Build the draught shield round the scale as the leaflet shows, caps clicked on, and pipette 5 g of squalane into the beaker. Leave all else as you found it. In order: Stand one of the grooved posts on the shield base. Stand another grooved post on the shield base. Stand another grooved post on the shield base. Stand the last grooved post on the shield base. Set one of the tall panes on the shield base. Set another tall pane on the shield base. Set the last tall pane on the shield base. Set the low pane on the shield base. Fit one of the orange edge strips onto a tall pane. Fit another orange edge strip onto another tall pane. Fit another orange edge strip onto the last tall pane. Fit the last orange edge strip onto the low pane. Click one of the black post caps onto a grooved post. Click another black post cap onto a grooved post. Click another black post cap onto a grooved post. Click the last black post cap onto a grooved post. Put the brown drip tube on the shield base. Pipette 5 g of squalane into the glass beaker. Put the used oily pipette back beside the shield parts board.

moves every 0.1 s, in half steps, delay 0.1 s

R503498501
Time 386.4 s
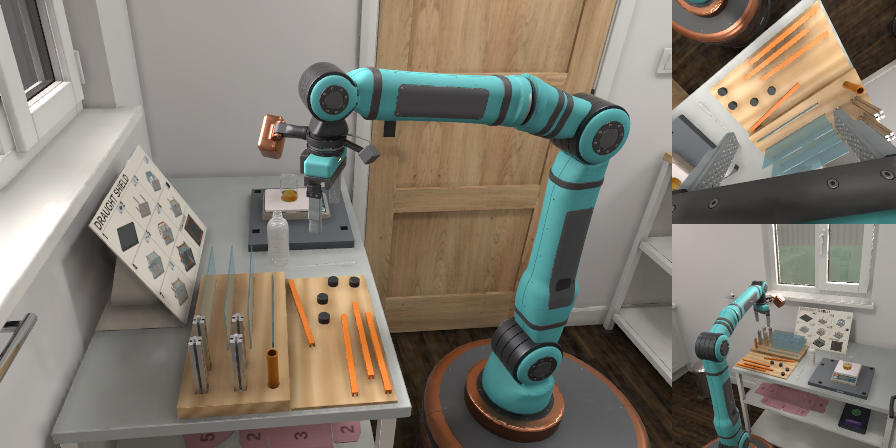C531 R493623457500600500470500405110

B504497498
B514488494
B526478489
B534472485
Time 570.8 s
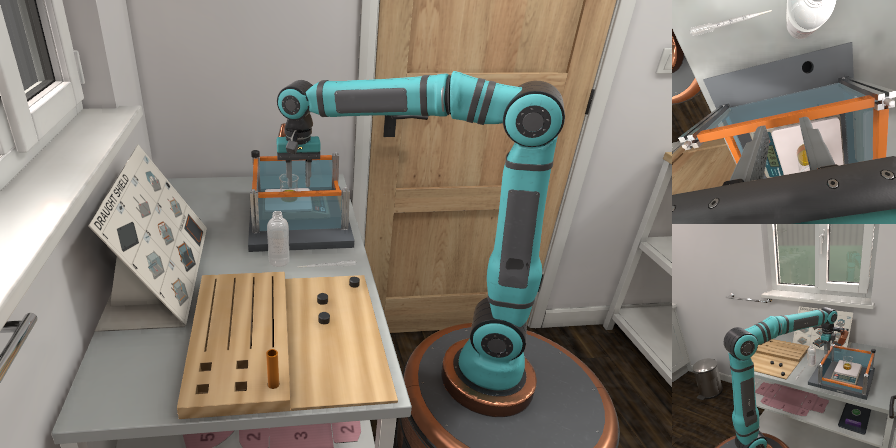C531 R478658558500600500400500491036

R545522426
R542524435
R537526441
R537526443
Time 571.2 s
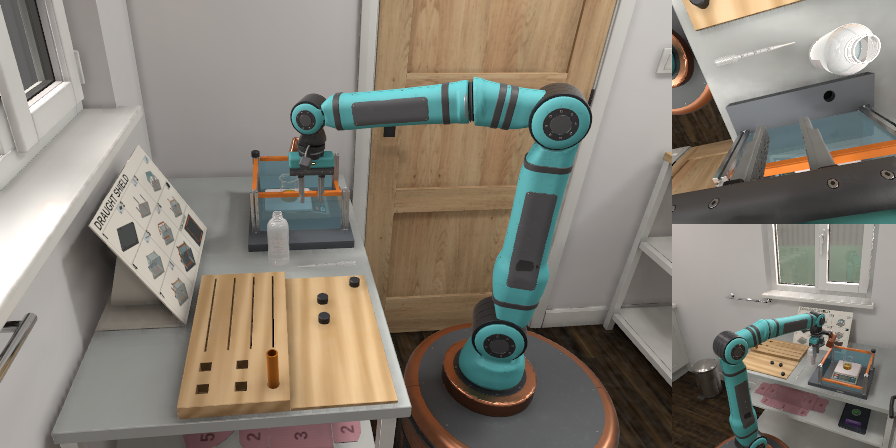C531 R486663545500600500400500491036

R535526443
R537526443
R535528445
R535528445
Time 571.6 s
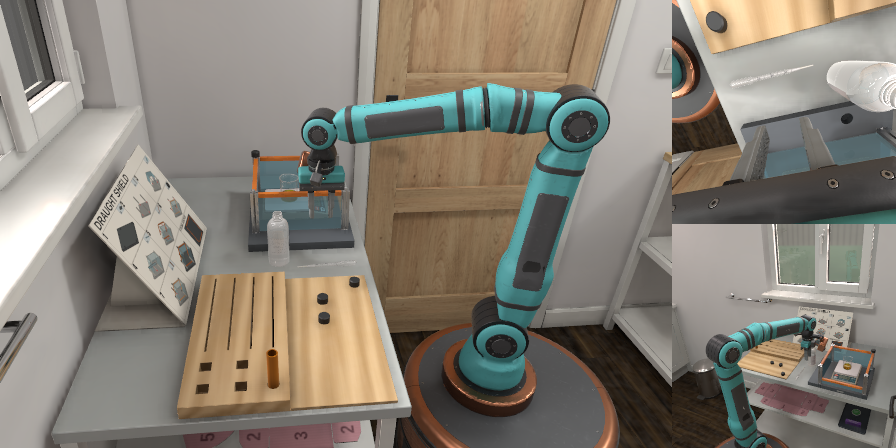C531 R493669533500600500400500491036

R535528445
R535526443
R535526443
R535526443
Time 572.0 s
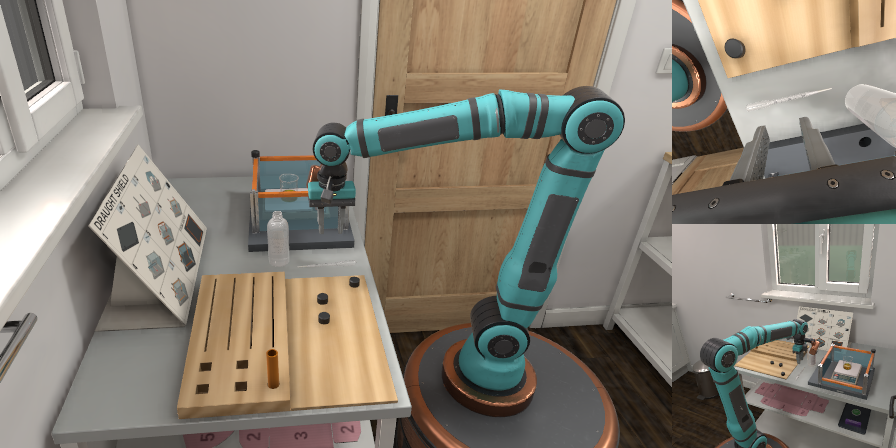C531 R499674524500600500400500491036

R537528445
R537526445
R535528445
R535526445
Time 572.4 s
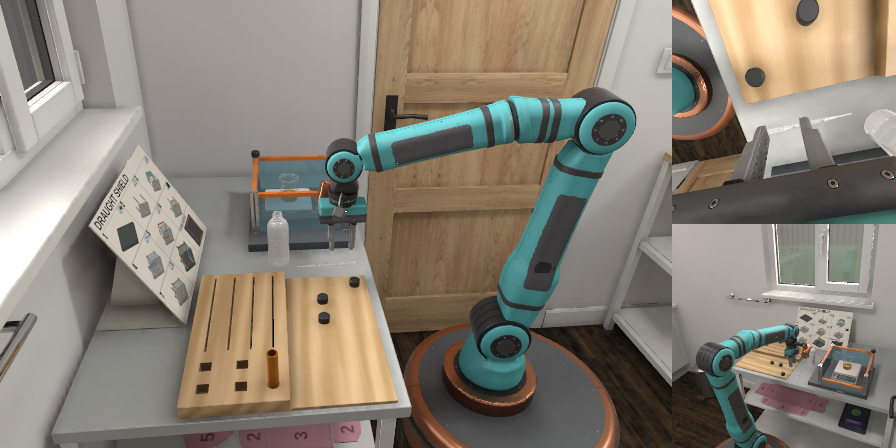C531 R506680512500600500400500491036

R535526445
R533526447
R526520458
R518512474
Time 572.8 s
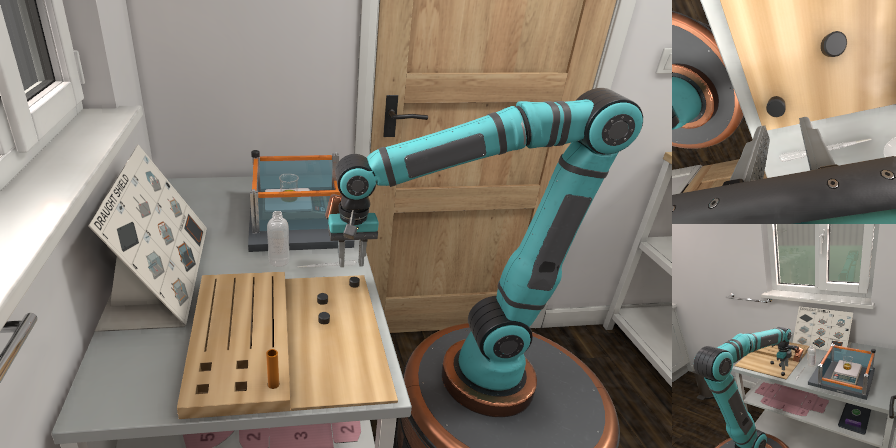C531 R511684504500600500400500491036

R511504487
hold
hold
hold
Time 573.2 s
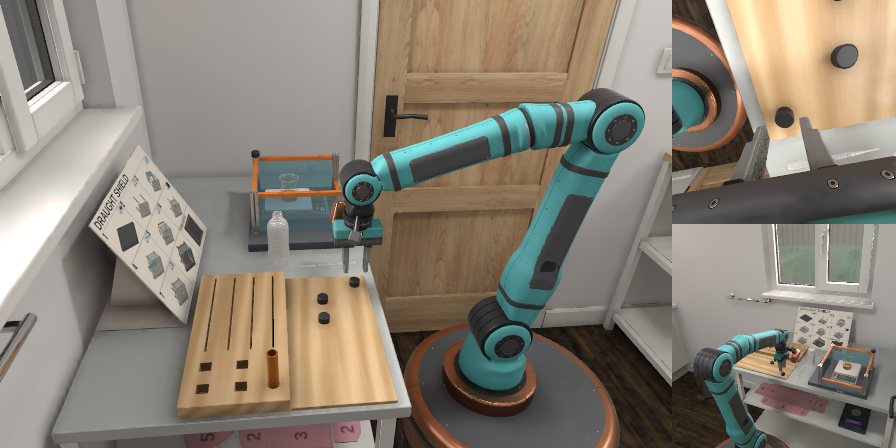C531 R513686501500600500400500491036

hold
hold
hold
hold
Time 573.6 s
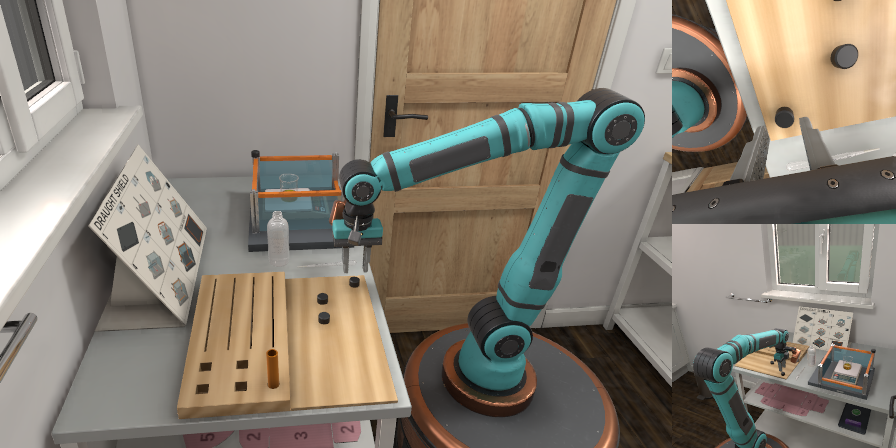C531 R513686501500600500400500491036

R502498502
hold
hold
hold
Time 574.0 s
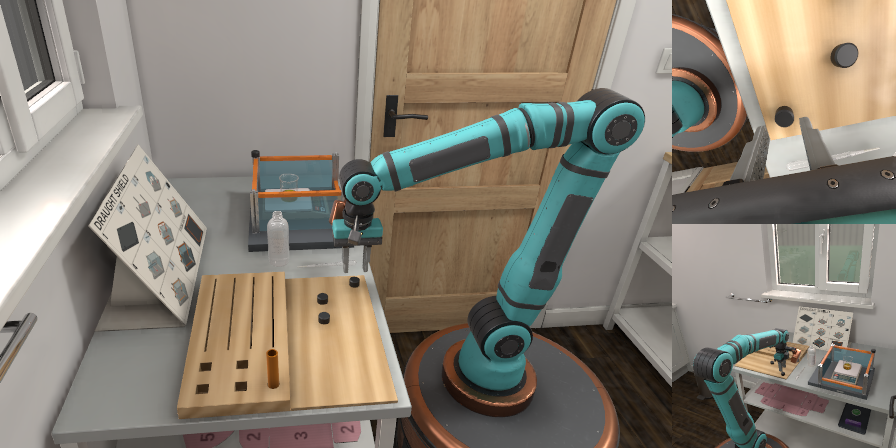C531 R513686501500600500400500491036

R502512498
R502524498
R502538500
R500542500
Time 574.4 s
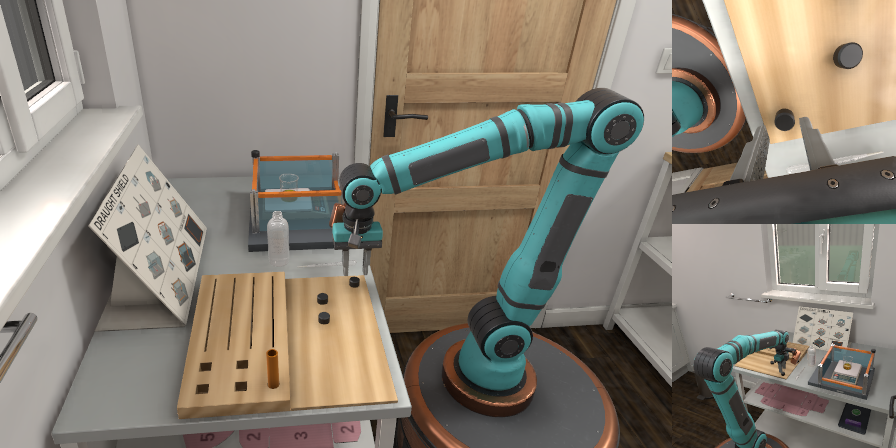C531 R513690501500600500400500491036

R500538500
R502528500
hold
R502504500
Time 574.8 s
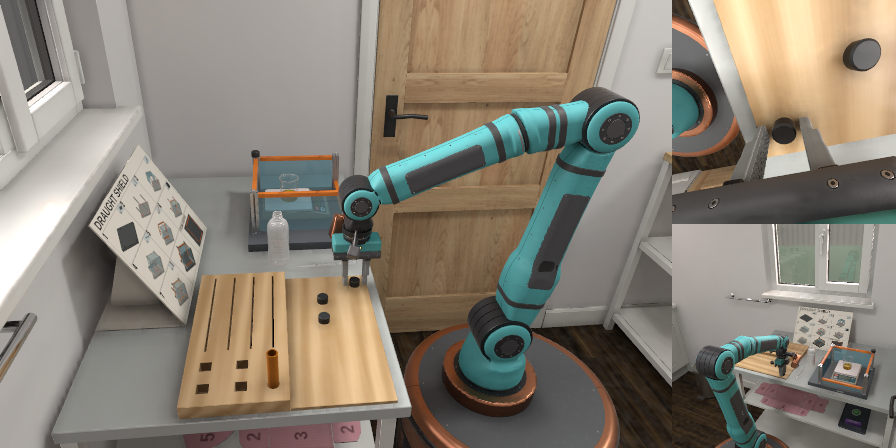C531 R512695501500600500400500491036

hold
R502498498500500500464
hold
hold
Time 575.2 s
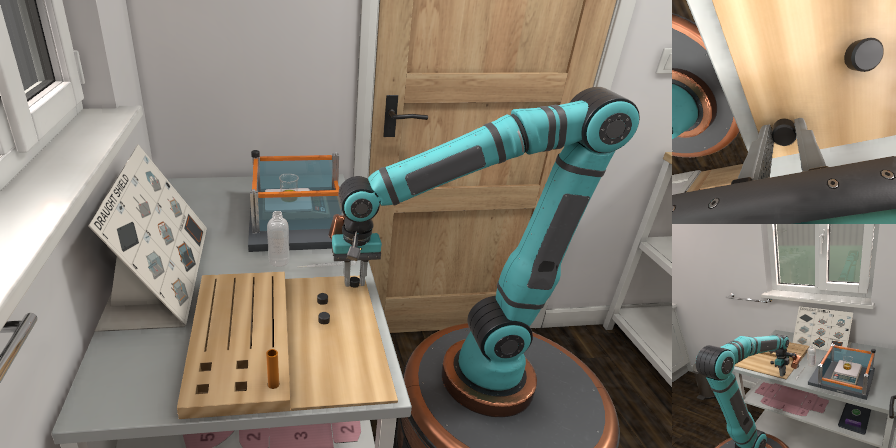C531 R513696501500600500400500491025

hold
hold
hold
R502482502
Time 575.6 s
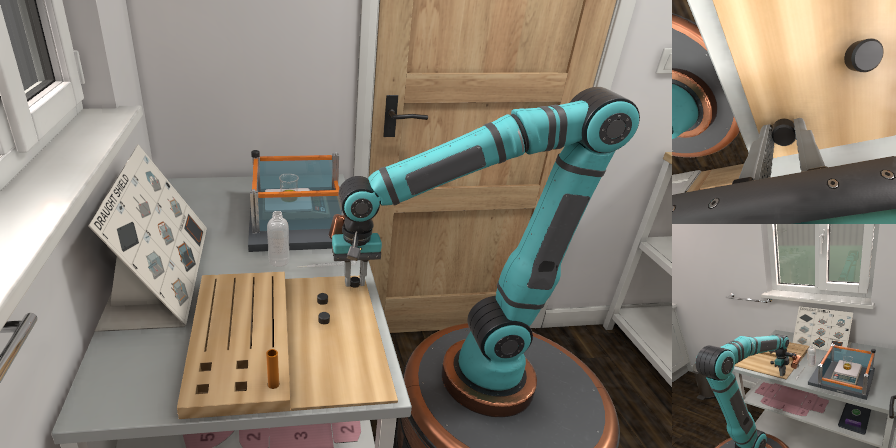C531 R513696501500600500400500491025

R501464508
R500440528
R498428550
R495426576
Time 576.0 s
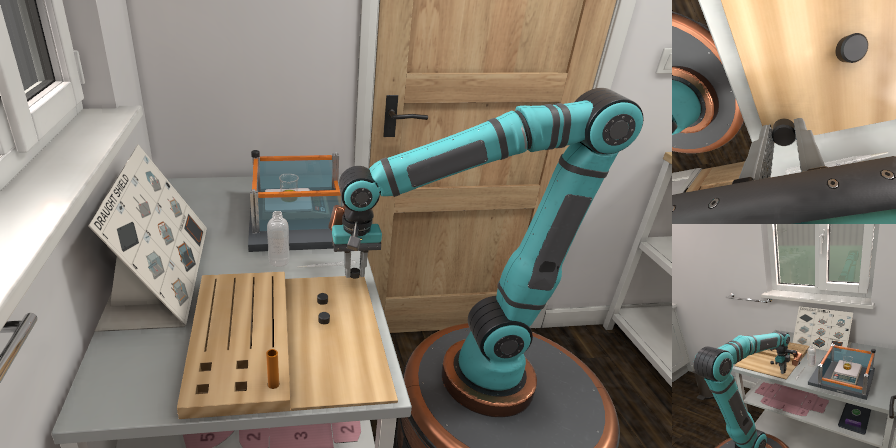C531 R512689504500600500400500491025

R494430594
R493432604
R493432608
R493432608
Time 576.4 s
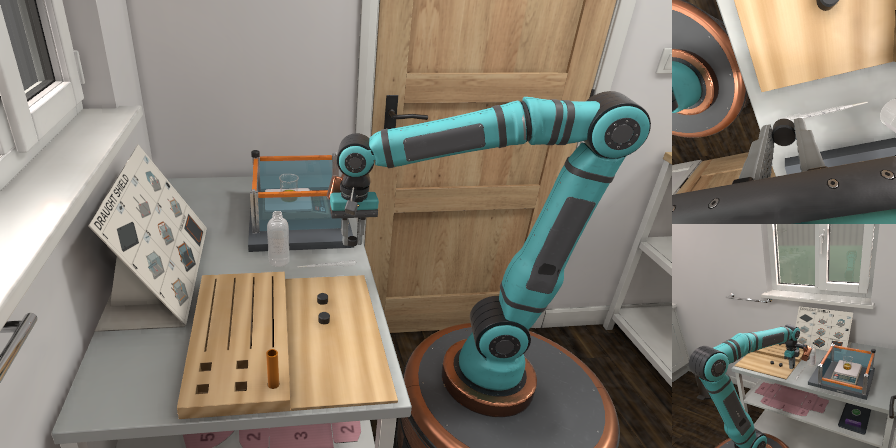C531 R511674524500600499400500491025

R493432606
R493434606
R493434608
R495440610
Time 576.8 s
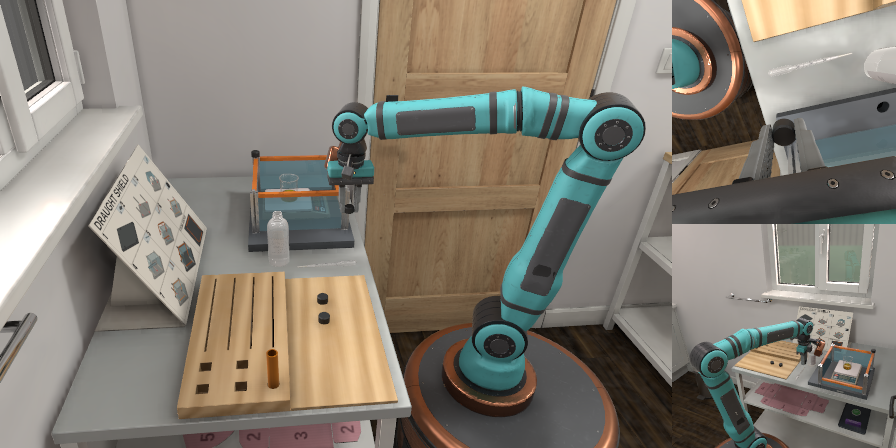C531 R509663541500600499400500491025

R494448614
R492464618
R492478622
R491488626
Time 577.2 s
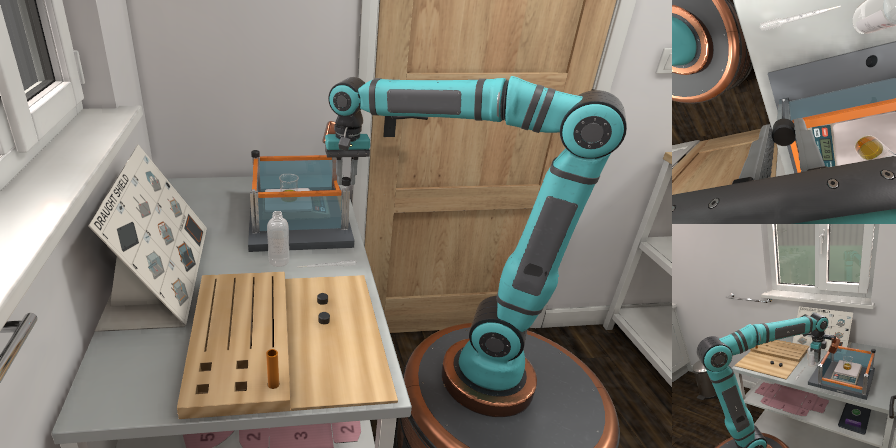C531 R508655562500600499400500491025

R491492626
R491492626
R491494626
R491494626
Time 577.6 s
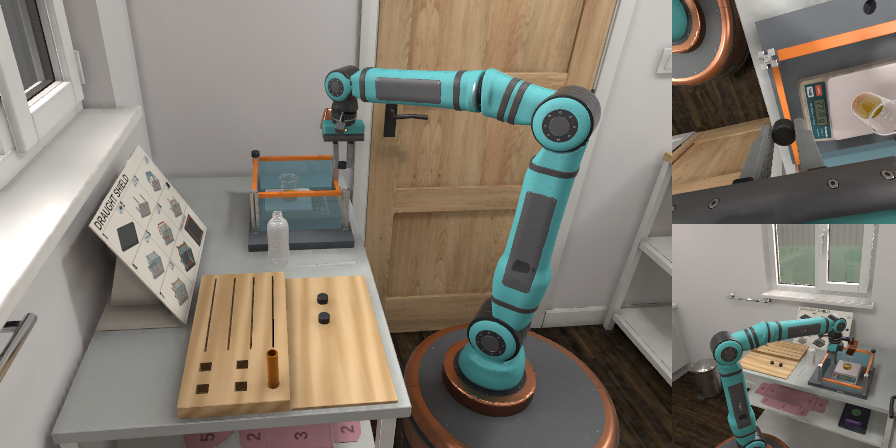C531 R506653588500600499400500491025

R491494626
R491494626
R492496624
R492502614
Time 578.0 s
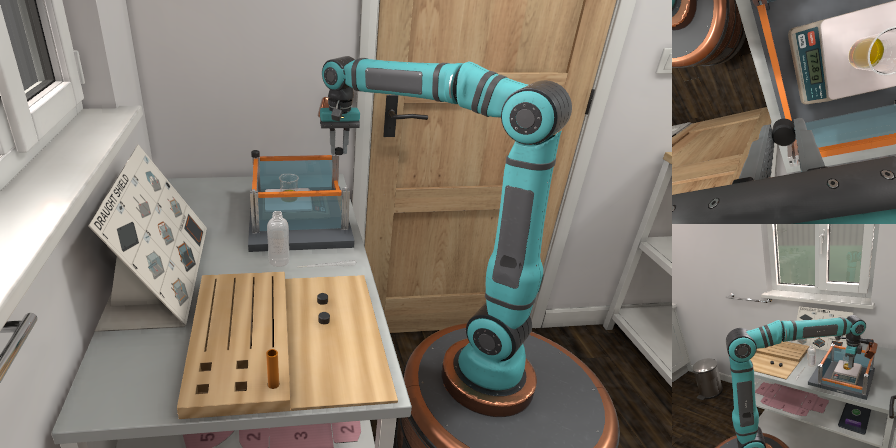C531 R504652608500600499400500491025

R494510600
R496518566
R499524532
R501516508
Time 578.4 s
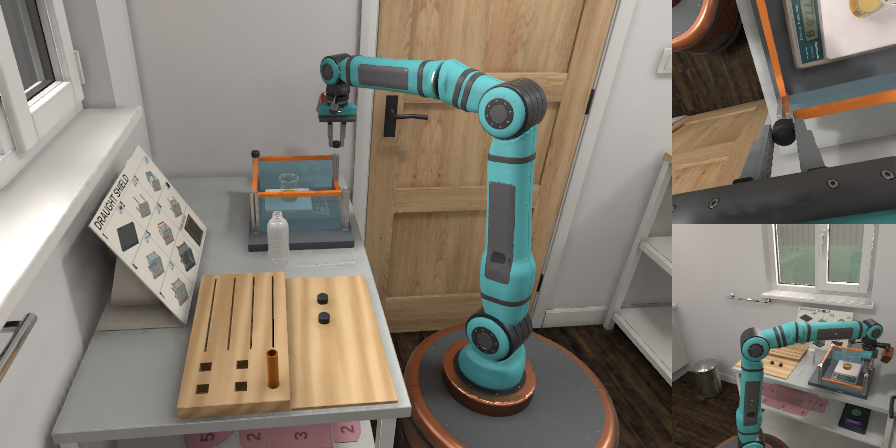C531 R503655625500600499400500491025

hold
R500500498
hold
hold
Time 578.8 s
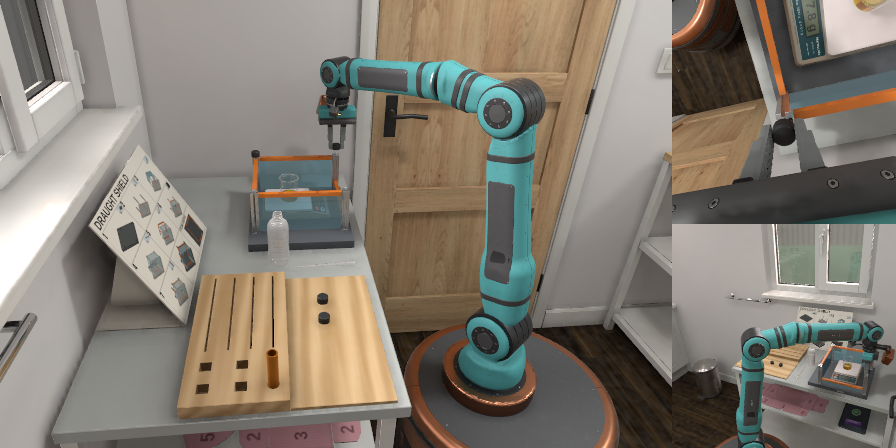C531 R503657626500600500400500491025

hold
hold
hold
R500496496
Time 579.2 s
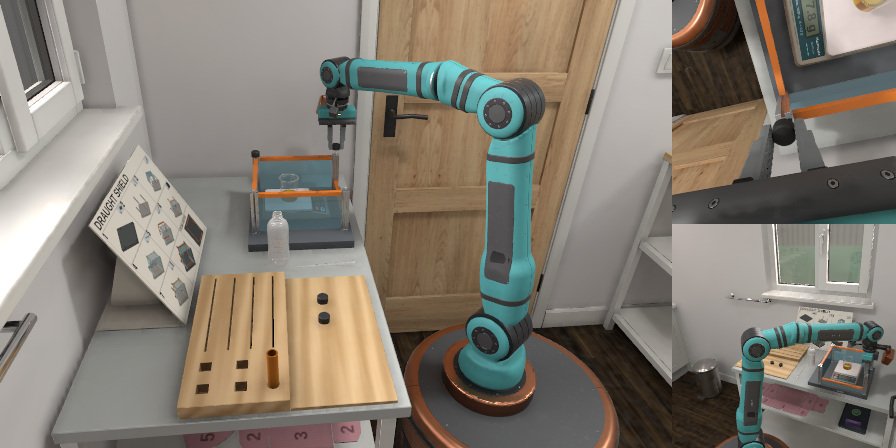C531 R503657626500600500400500491025

hold
hold
R502498496
hold
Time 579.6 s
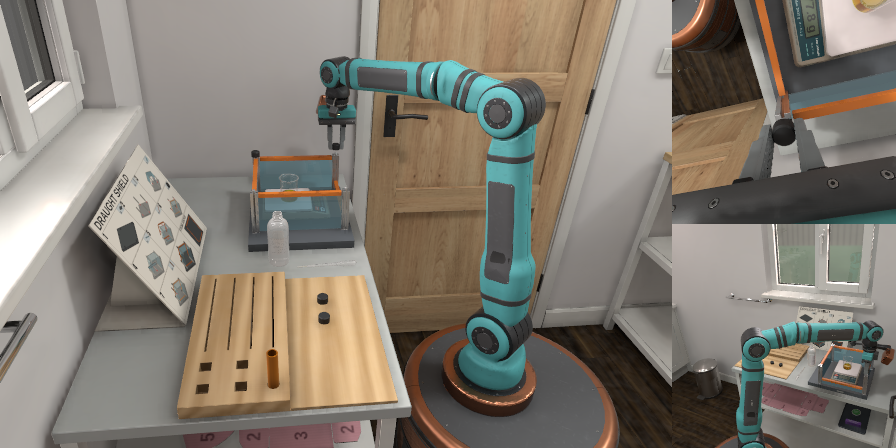C531 R503657625500600500400500491025

hold
hold
R500504496
R500508496
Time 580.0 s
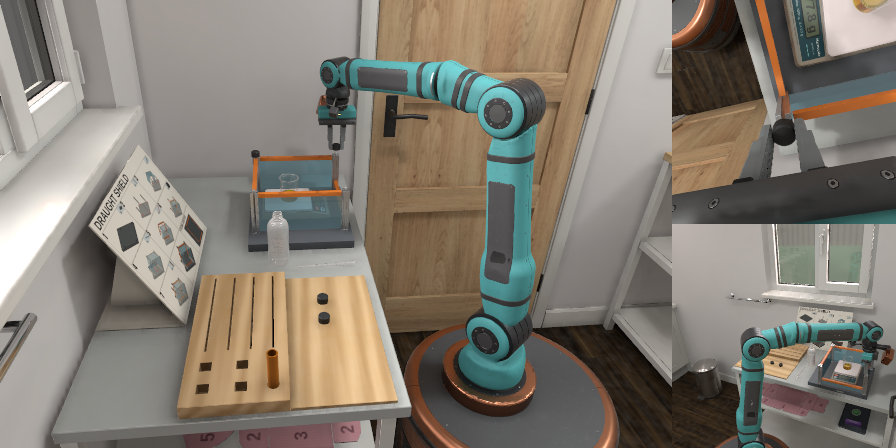C531 R503657625500600500400500491025

R500512496
R502510498
R502510498
R502510498
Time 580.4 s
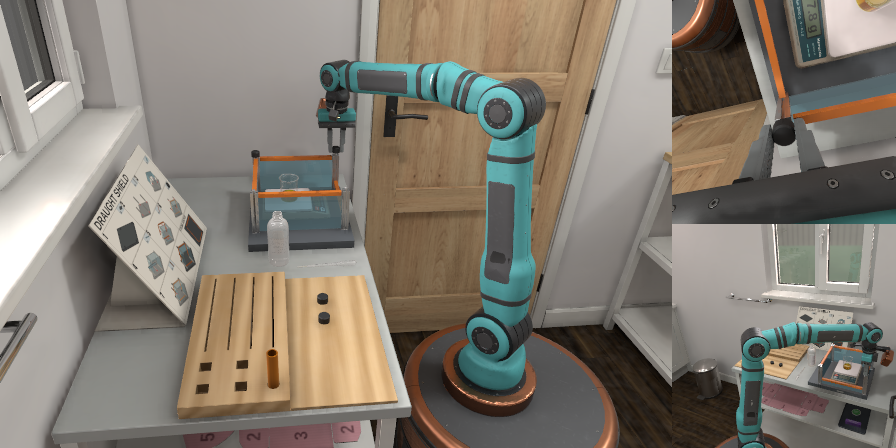C531 R503659625500600500400500491025

R500510498
R500510498
R500510498
R502512496
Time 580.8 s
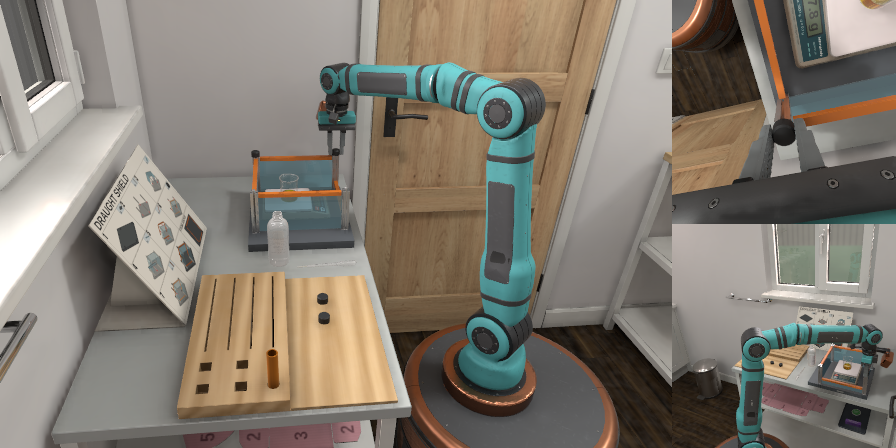C531 R503661625500600500400500491025

R502518498
R500520498
R500498498500500500500
hold
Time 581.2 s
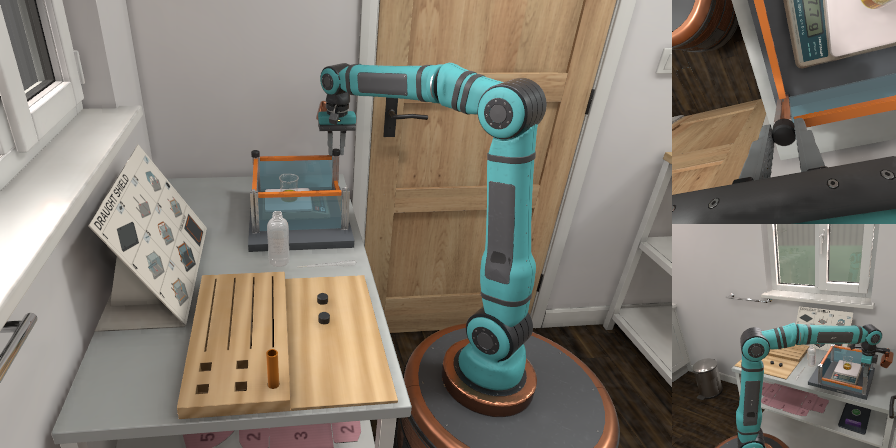C531 R503661625500600500400500491025

hold
hold
hold
hold
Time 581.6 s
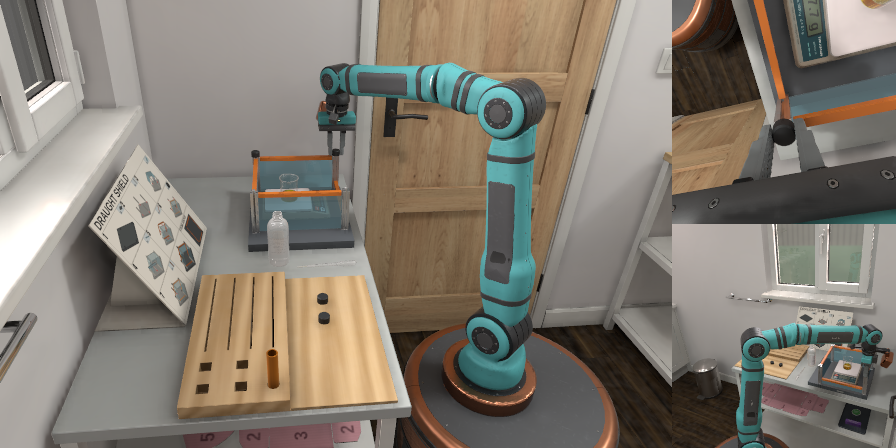C531 R503661625500600500400500491025

R502496498500500500512
hold
hold
hold
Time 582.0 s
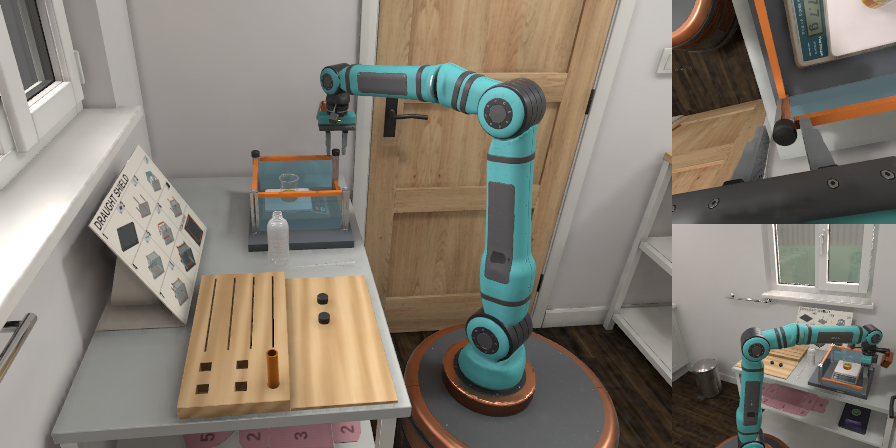C531 R503661625500600500400500491037

hold
hold
R500484496
R501470494
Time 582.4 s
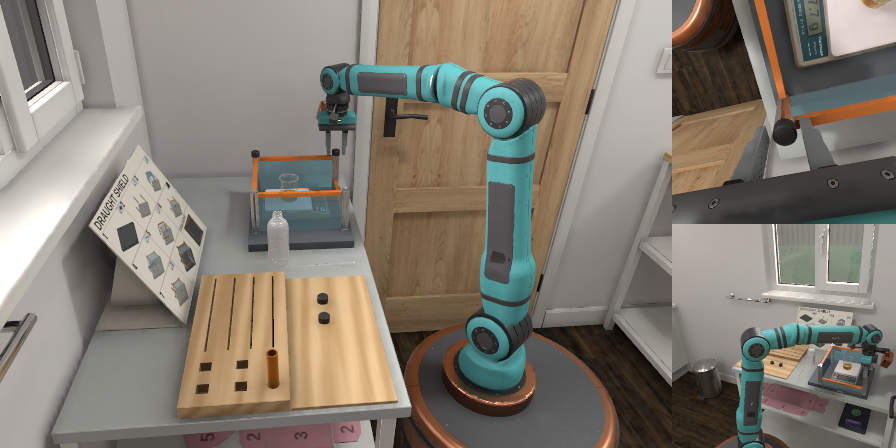C531 R503661625500600500400500491037

R500456478
R498452458
R497466421
R495484395
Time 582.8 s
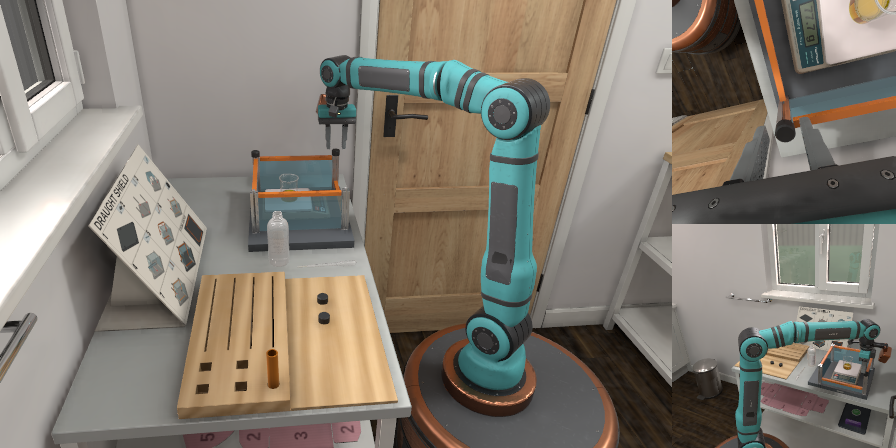C531 R503653618500600500400500491037

R495498379
R493500375
R493502375
R493502375
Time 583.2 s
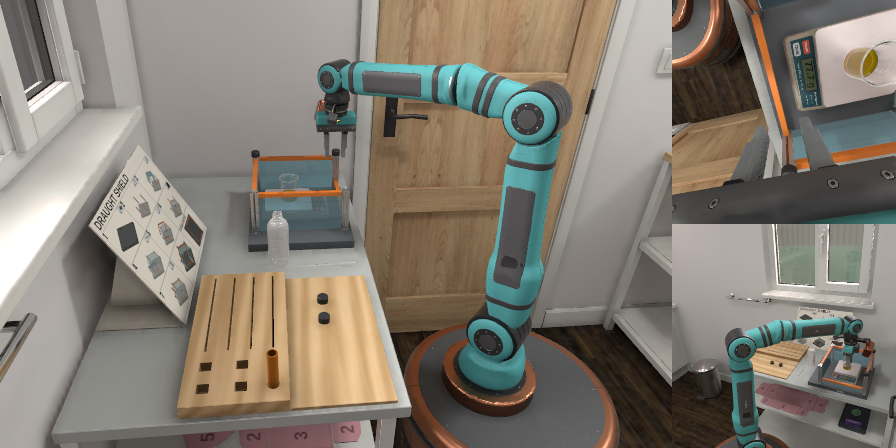C531 R501654599500600501400500491037

R493502375
R495502375
R495502375
R495504375
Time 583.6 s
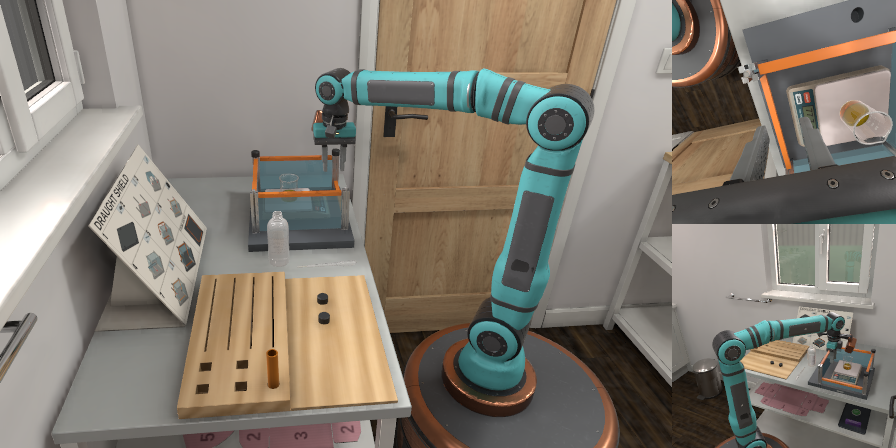C531 R500654573500600501400500491037

R495506379
R494508387
R495512397
R494516409
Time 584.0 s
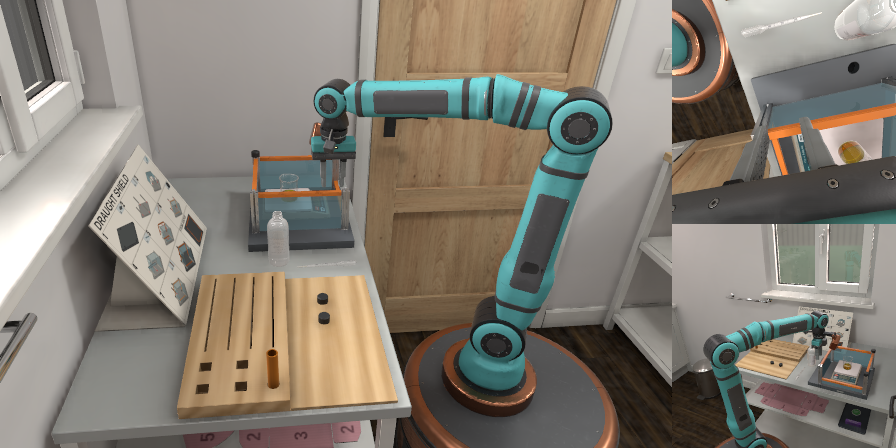C531 R499656554500600501400500491037

R495520419
R497520425
R498522430
R498522432
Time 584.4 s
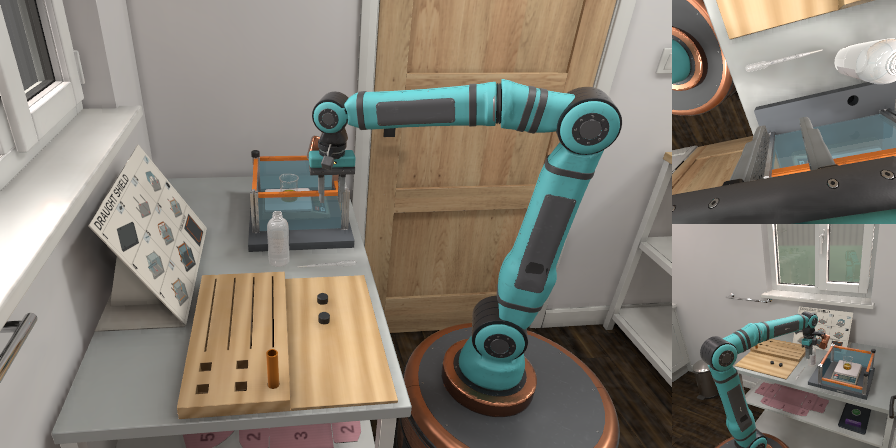C531 R498660539500600501400500491037

R496522433
R496522431
R498522432
R498522432
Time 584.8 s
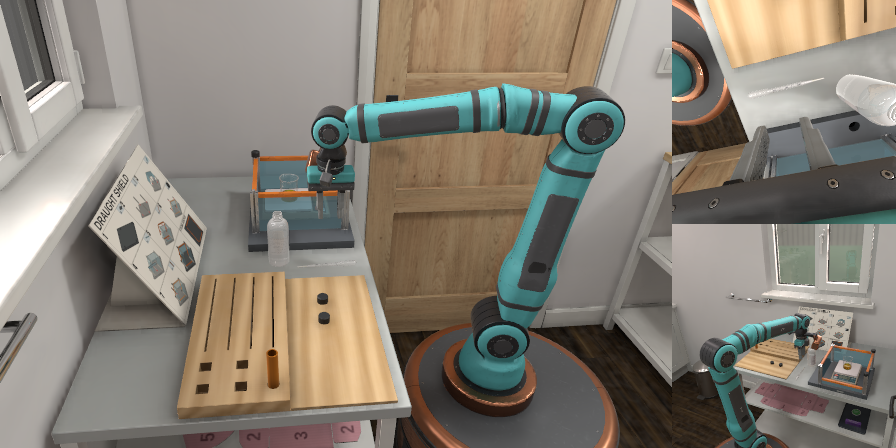C531 R497665525500600501400500491037

R498522432
R498522432
R498522432
R498522434
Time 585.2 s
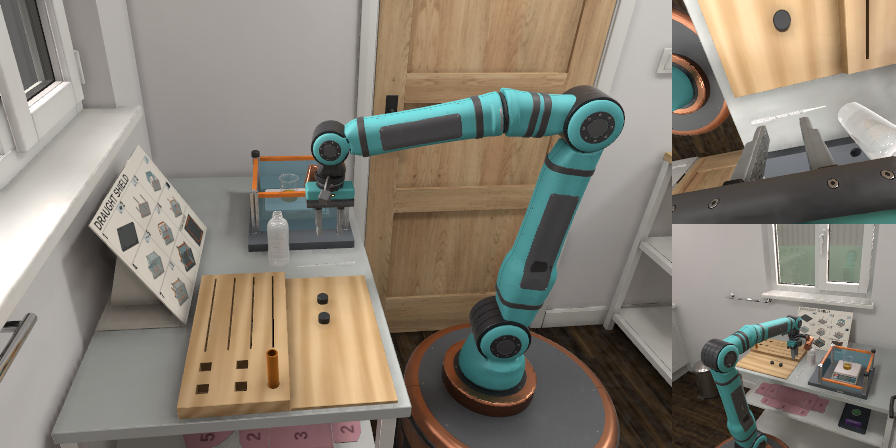C531 R496669512500600501400500491037

R498522434
R498522434
R498522432
R498522432
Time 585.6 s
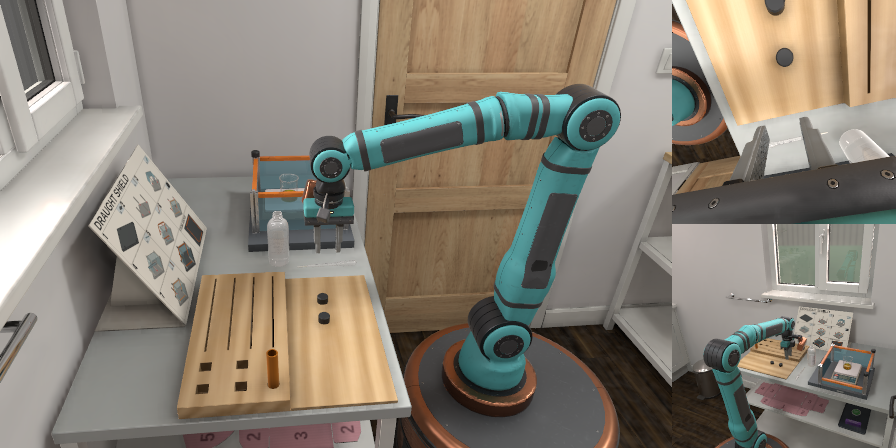C531 R496673502500600501400500491037

R498522432
R498522432
R498522434
R498522434
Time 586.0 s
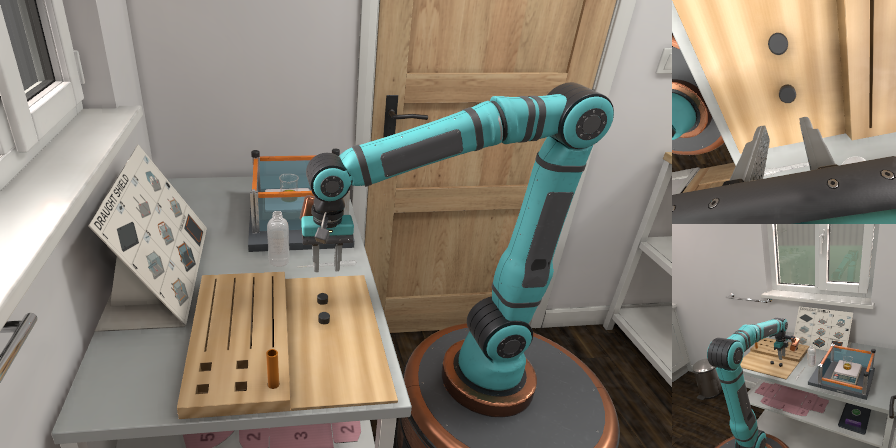C531 R495678487500600501400500491037

R498522434
R498522432
R498520434
R498520438
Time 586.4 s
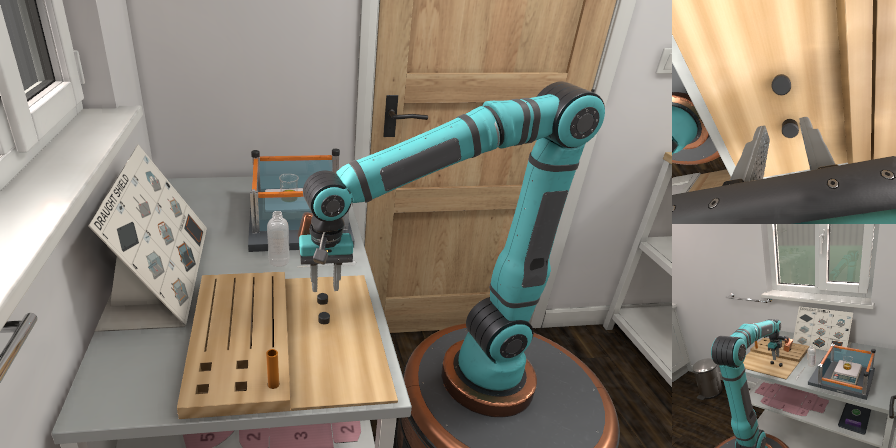C531 R494683475500600501400500491037

R498516452
R501510466
R501502484
R503498494
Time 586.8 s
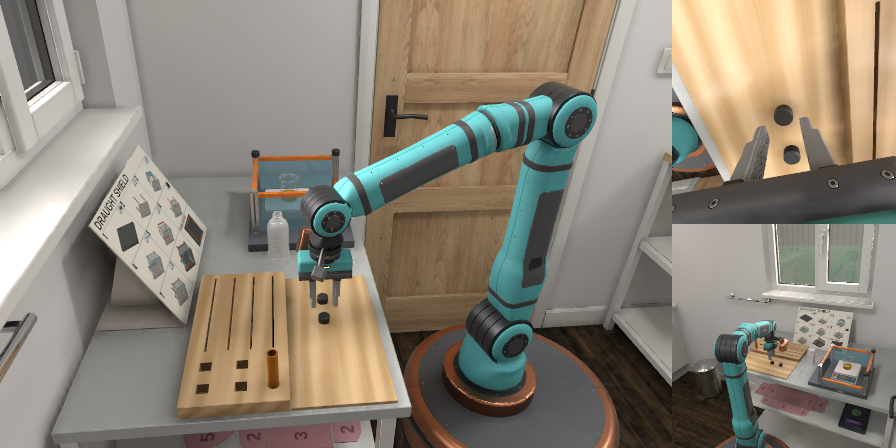C531 R494685467500600501400500491037

R502498500
hold
hold
hold
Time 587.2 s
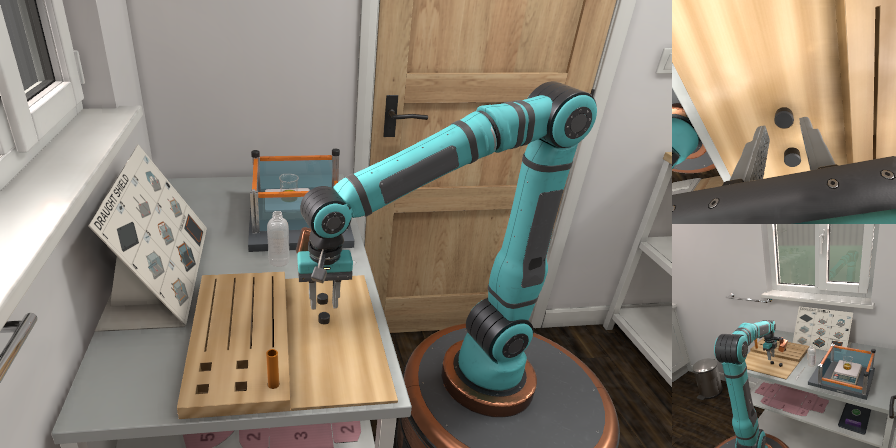C531 R494686467500600500400500491037

hold
R504498504
hold
hold
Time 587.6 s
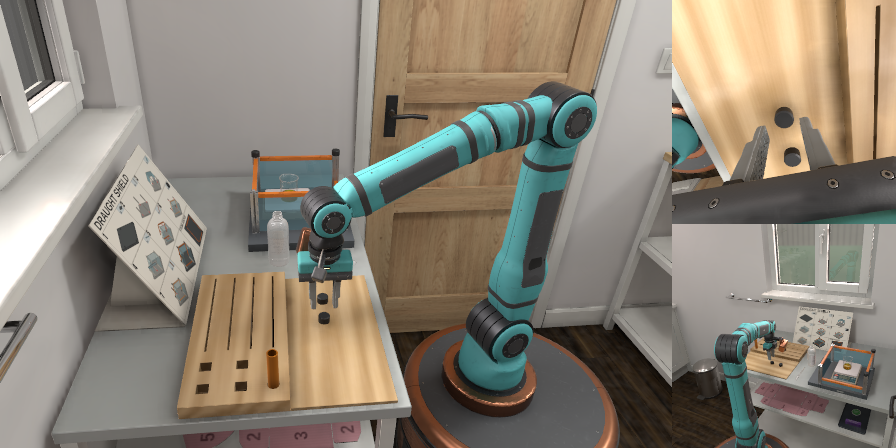C531 R494686468500600500400500491037

hold
R502510502
R502522502
R502536500
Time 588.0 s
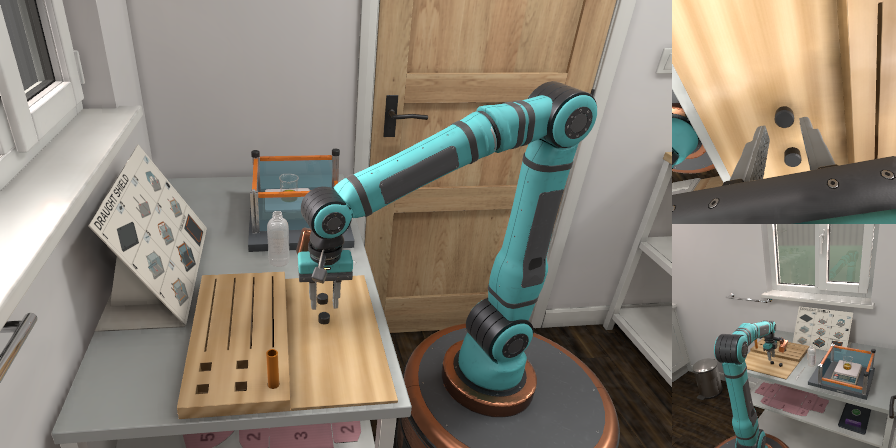C531 R494688468500600500400500491037

R502542500
R502538500
R502528500
R502512500
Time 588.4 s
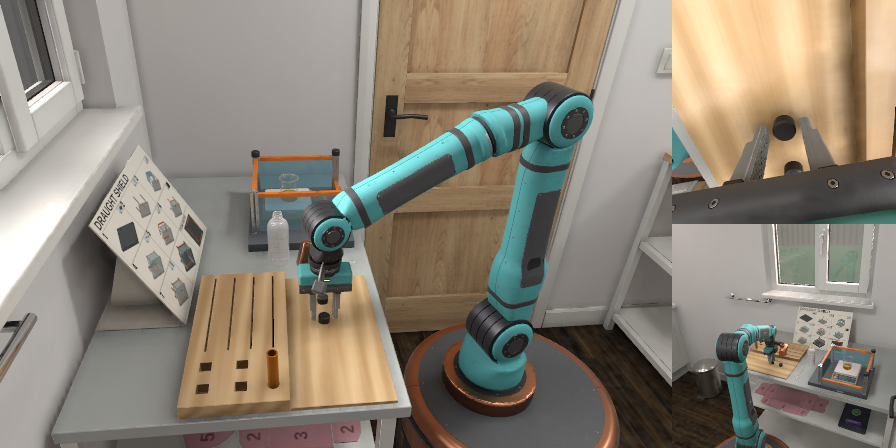C531 R494695468500600500400500491037

hold
hold
R502498502500500500464
hold
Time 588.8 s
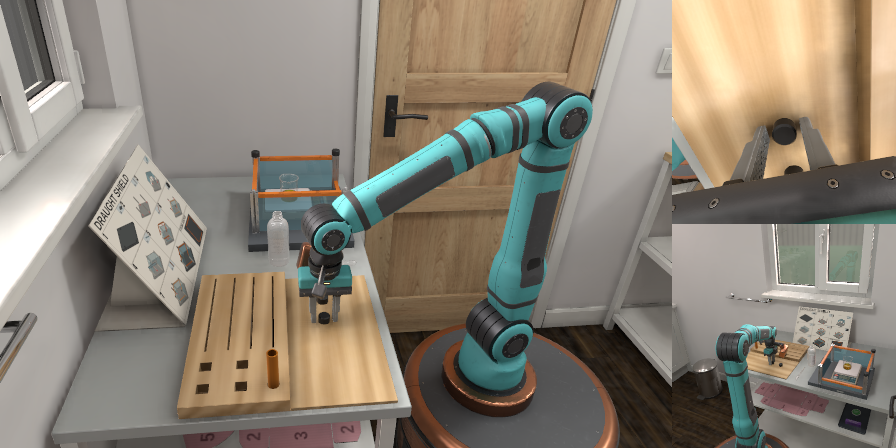C531 R494696468500600500400500491037

R502498500
hold
hold
hold
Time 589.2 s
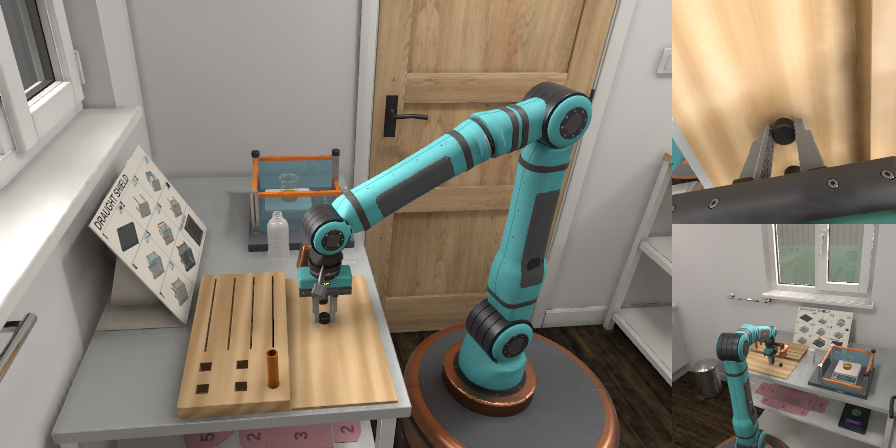C531 R494696468500600500400500491024

R502480502
R499462508
R490440525
R478430546
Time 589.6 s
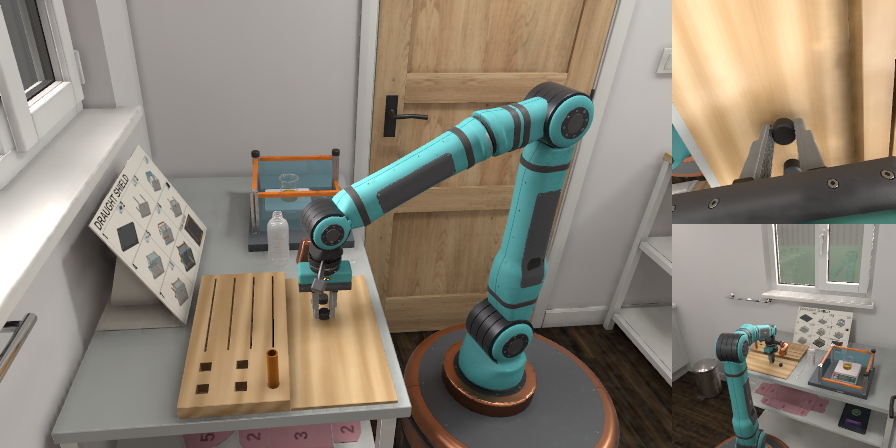C531 R493691468500600500400500491024

R466428569
R456430586
R454434594
R451434596
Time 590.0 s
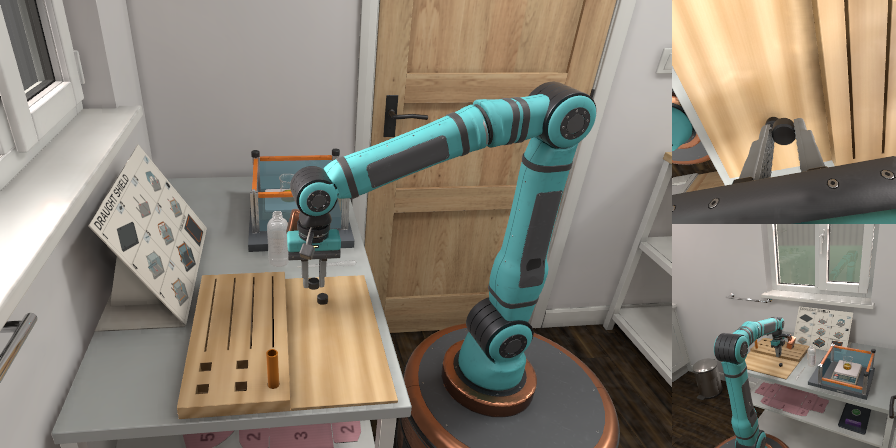C531 R487679481500600500400500491024

R451434596
R451434596
R453436596
R453436596
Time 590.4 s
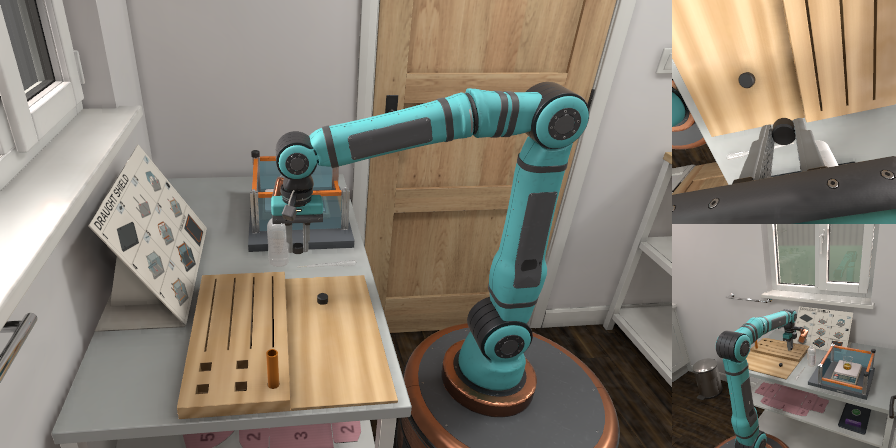C531 R476665501500600500400500491024

R451442598
R449450602
R447464606
R444474610
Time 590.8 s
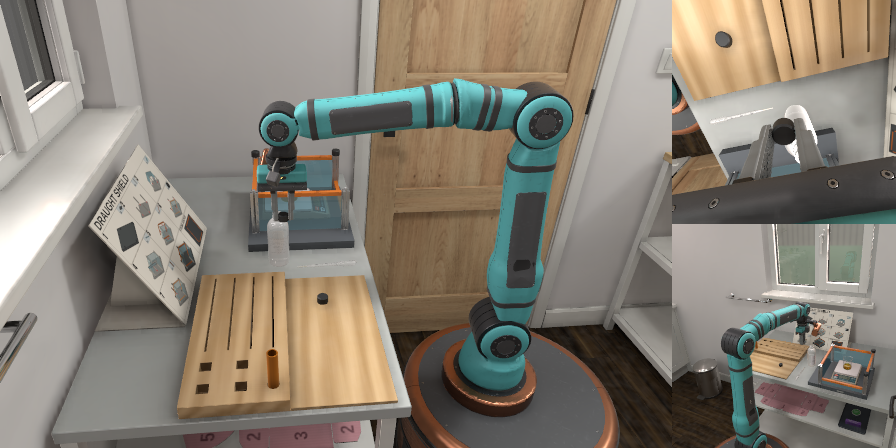C531 R468657517500600500400500491024

R444482610
R444484610
R444486610
R446486610
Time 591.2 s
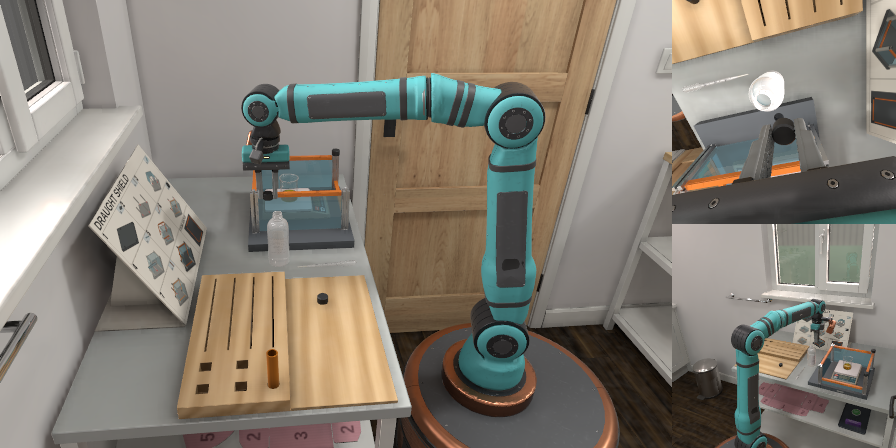C531 R455653540500600500400500491024

R451492602
R456502589
R471516560
R485522531
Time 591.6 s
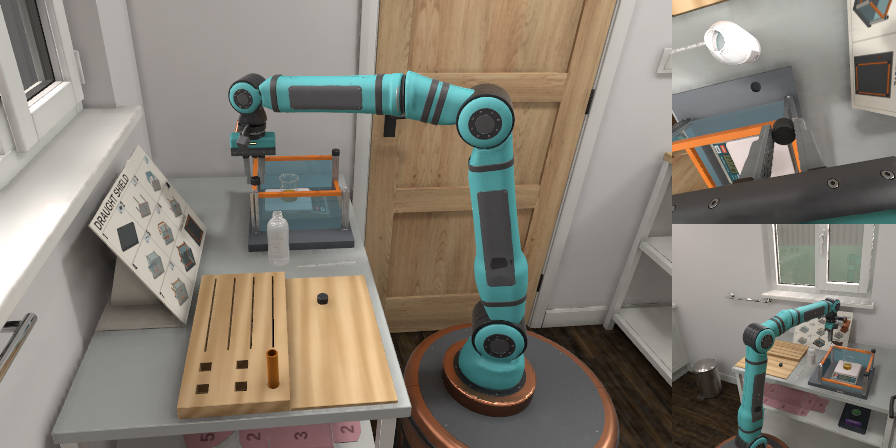C531 R448653556500600500400500491024

R497516508
R502506500
hold
hold
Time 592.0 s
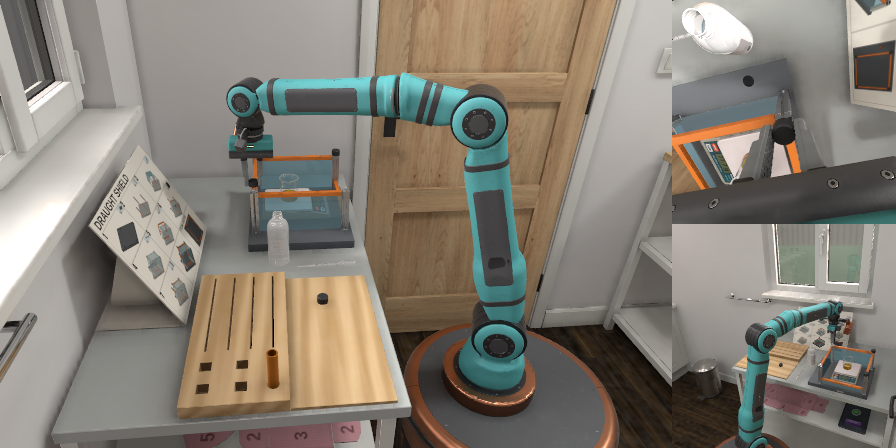C531 R446656558500600500400500491024

hold
hold
hold
hold
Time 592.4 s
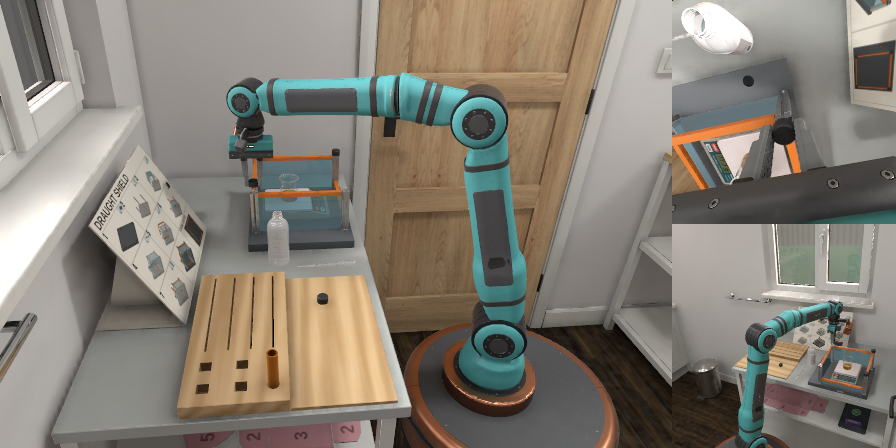C531 R446656558500600500400500491024

R502498498
hold
hold
hold
